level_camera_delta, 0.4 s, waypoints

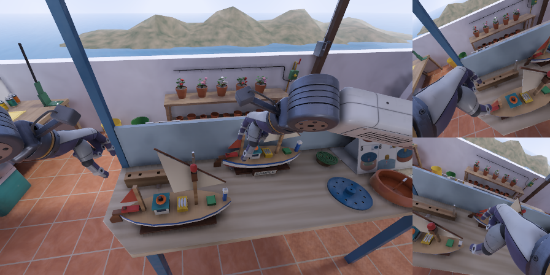R 101 300 349, -29 96 3, 4 -2 100, 47, tips 15 4 124, 15 89 125, 7 43 74, -10 40 66, -22 40 59. L -255 315 302, 31 95 7, 18 1 -98, 40, tips 15 -9 124, 15 -84 125, 6 -43 74, -10 -40 66, -21 -39 60. Base. Camera 640, 0 61 79, 100 0 0

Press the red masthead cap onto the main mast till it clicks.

done
